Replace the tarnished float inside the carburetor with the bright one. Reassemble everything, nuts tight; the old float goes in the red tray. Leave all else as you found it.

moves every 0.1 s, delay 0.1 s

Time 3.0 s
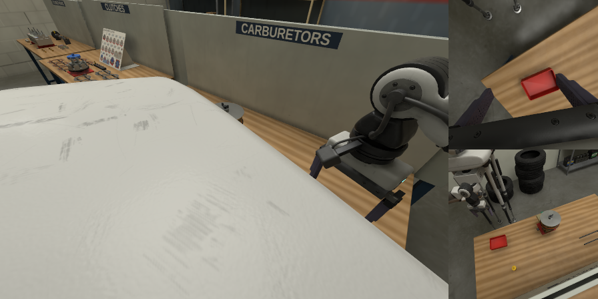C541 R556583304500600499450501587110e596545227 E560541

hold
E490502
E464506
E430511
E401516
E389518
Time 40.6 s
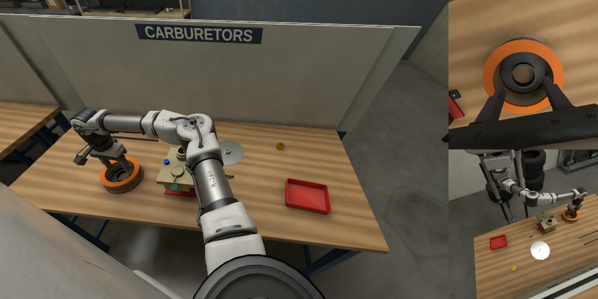C547 R397645361500600500403500523065e483576334 E526547

R524478498499553500462
R529482497499554500500
R530483497499554500500
R531484497499554499500e532489502
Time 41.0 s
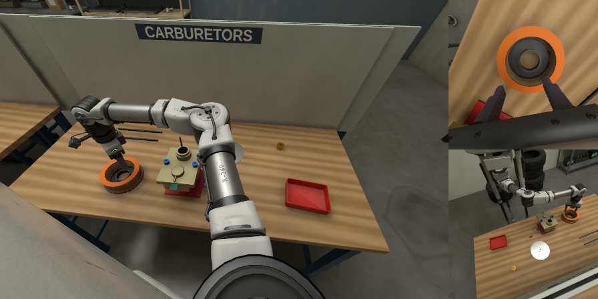C547 R407634360499600500449499586065e496568336 E526547

R531484497499554499500
R531484497499554500500
R531484497499554500500
R531484497499554500500
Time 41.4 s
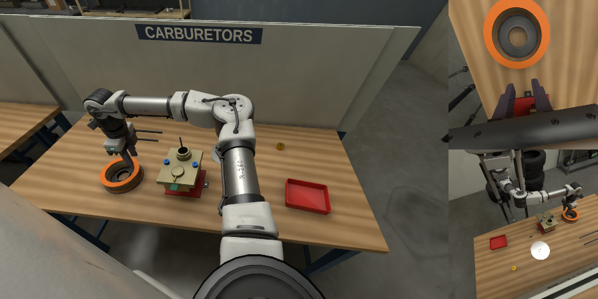C547 R418629359500600500513500599027e505565336 E526547

R531484497499554500500
R531484497499554500500
R531483497499554500500
R531484497499554500500
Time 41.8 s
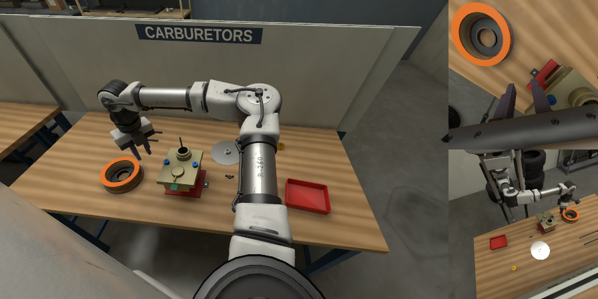C547 R431622358499600501578500563027e518557334 E526547

R531485497499554500500
R530491497499554500500
R527499497499552500500
R518510498499540500500
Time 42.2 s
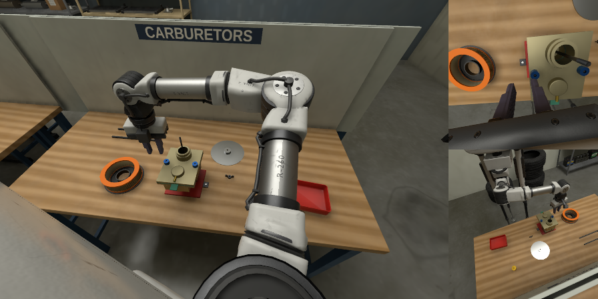C547 R444616356499600501600501492027e529549329 E526547

R508517499499526500500
R501514500499512500500
hold
hold
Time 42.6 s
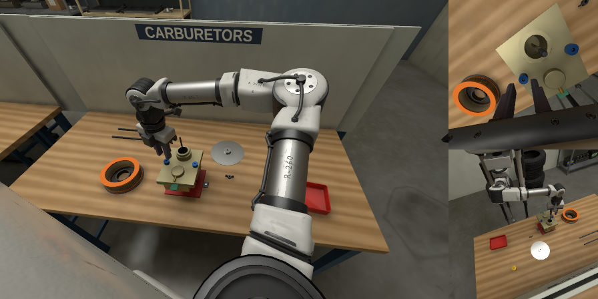C547 R449621356499600500588501452027e533548328 E526547

R500500500500500499500
R500500500
hold
R500501500
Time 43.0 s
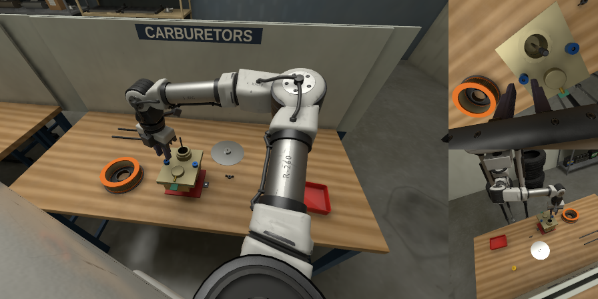C547 R448621356500600500588500452027e532548328 E526547

R500510500
R500520500500501500500
R500521499
R501516500
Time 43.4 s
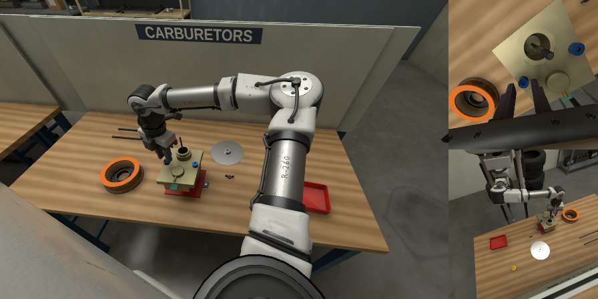C547 R448626356500600500587500451027e532550328 E526547

R501509500
R500505500
hold
hold
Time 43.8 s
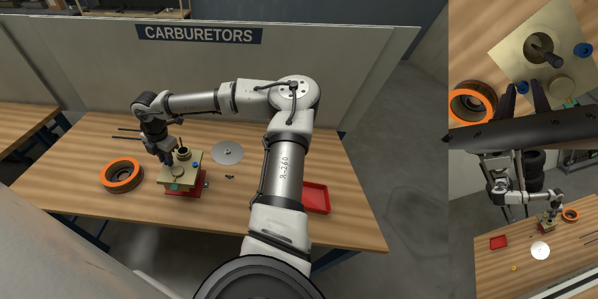C547 R448630355500600500587500451027e532552329 E526547

R500500500500500500473
hold
hold
hold
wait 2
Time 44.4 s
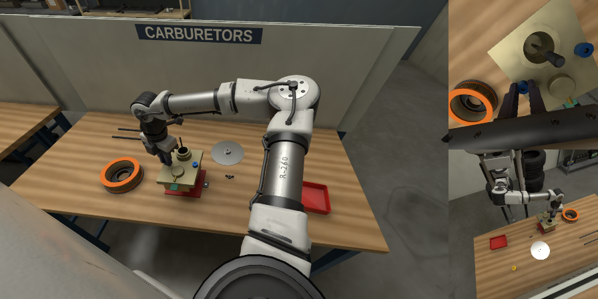C547 R448630355500600500587500451017e532552329 E526547

R500500500500496500500
R500500500500477500500
R501500500501455500500
R501500501501443500500
R501500501501441500500
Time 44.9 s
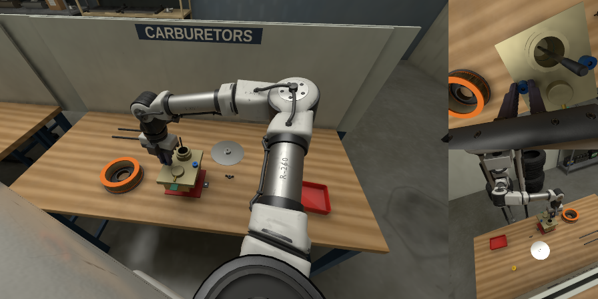C547 R448630355500600500599500489017e533555330 E526547

R500500501501441500500
R500500500501441500500
R500500500501441500500
R500500500501440500500
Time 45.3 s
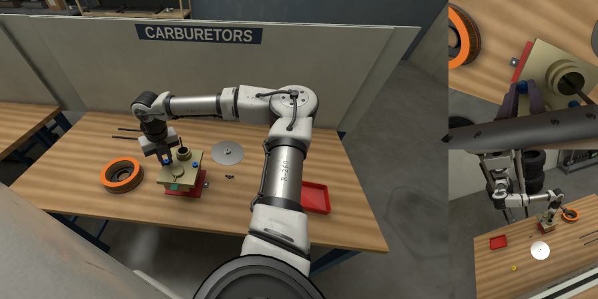C547 R448630355500600500575500566017e534559331 E526547

R501500500501440500500
R500500500501441500500
R500500500501441500500
R500500500501441500500
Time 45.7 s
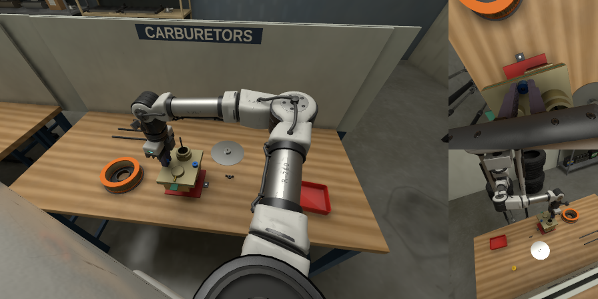C547 R448630355500600500502500600017e534562331 E526547

R501500500501440500500
R501500500501440500500
R501500500501441500500
R501500500501441500500
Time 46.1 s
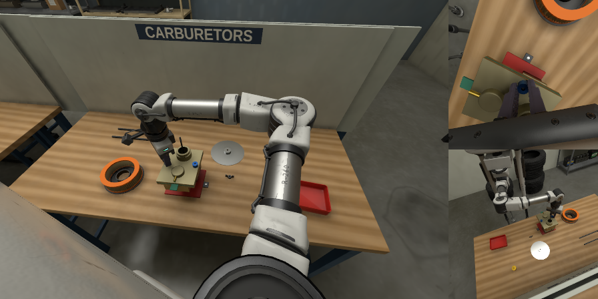C547 R449630355500600500434500575017e535564331 E526547

R501500500501440500500
R501500500501440500500
R501500500501441500500
R501500500501441500500
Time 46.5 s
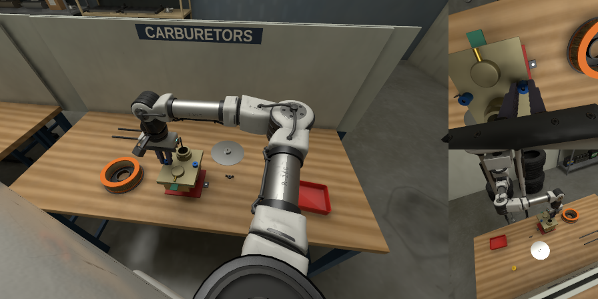C547 R448630356500600500400500492017e535567332 E526547

R501500500501441500500
R501500500501444500510
R501500500501463500500
hold
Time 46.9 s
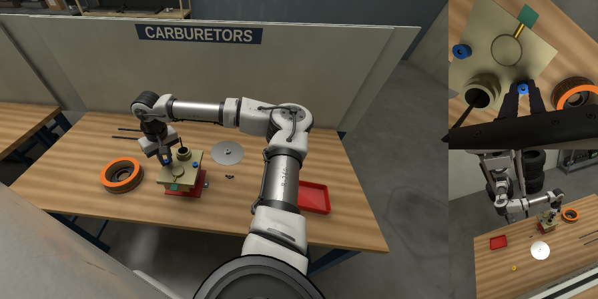C547 R448630356500600500430500429017e535569332 E526547

hold
R500500500500504500500
R500500500500523500500
R500500500499545500500
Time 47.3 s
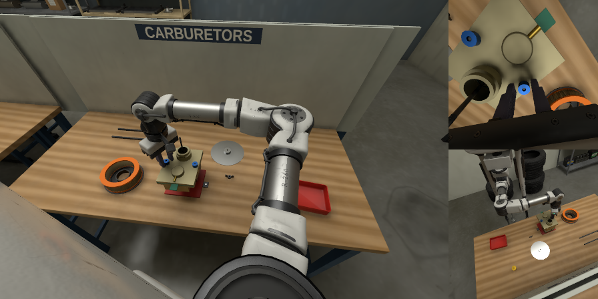C547 R449630356500600500436500423027e535569332 E526547

R500500500499557500500e499498500
R500500500500560500500
R500500500500560500500
R500499500500560501500
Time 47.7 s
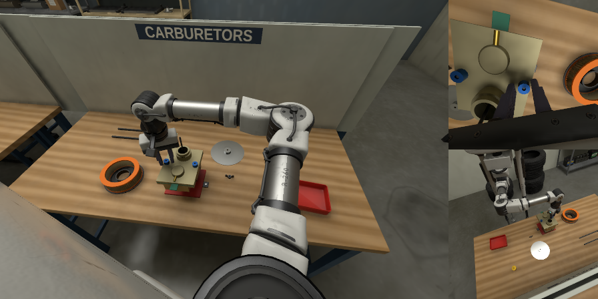C547 R449630356500600500402500480027e535568332 E526547

R500500500499559501500
R500500500499559500500
R500500500499560500500
R499499500500560500500
